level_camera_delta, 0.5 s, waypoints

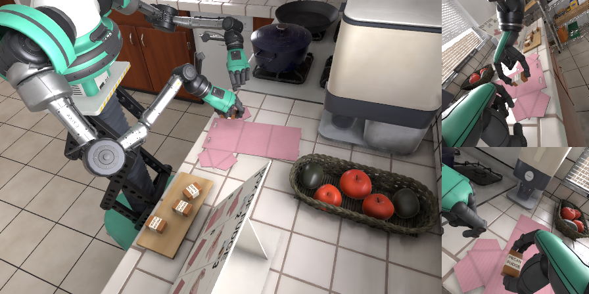R -28 664 789, 7 97 23, 97 -1 -26, 46, tips 15 17 124, 24 77 126, 6 79 125, -10 43 56, -22 42 51. L -3 656 911, 0 99 -17, -7 17 98, 18, tips 17 -24 106, 17 -70 108, 6 -43 74, -10 -40 66, -21 -39 60. Base. Camera 723, -6 72 69, 100 8 0

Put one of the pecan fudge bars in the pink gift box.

R501511505501500500485t502512498i499491499m500496499r500500500l500500500 L500500500500500500501t500500500i500500500m500500501r501500500l500500500 B500500500
